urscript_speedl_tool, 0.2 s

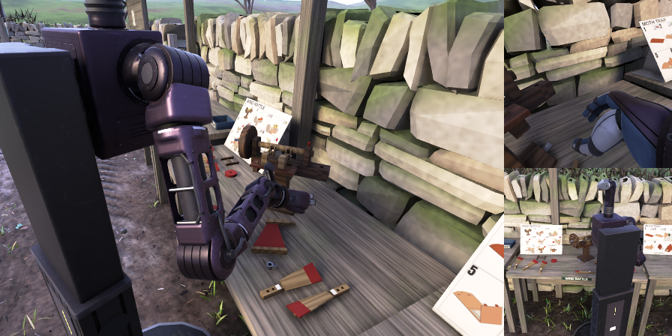R 160 474 746, 18 61 77, 97 0 -23, 37, tips 13 15 105, 20 64 105, 5 64 105, -9 33 56, -18 33 50. Base. Camera 617, 1 44 90, 100 -3 0

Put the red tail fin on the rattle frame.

speedl(in_tool([-0.007, -0.009, 0.010, 0.02, -0.10, -0.12]), a=5)
rq_move(146)
set_thumb([0.000, 0.013, -0.005])
set_index([0.000, 0.000, 0.000])
set_middle([0.000, -0.005, 0.000])
set_ring([0.000, 0.000, 0.000])
set_little([0.000, 0.000, 0.000])
set_base([0.000, 0.000, 0.00])
